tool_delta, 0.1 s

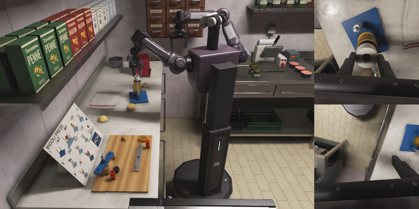R 160 542 1798, 0 100 0, -95 0 -30, 110. L -183 757 1749, 0 100 0, -95 0 32, 48. Base. Camera 973, -1 51 86, 100 2 0

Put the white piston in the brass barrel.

R500501500 L501501503500500500490
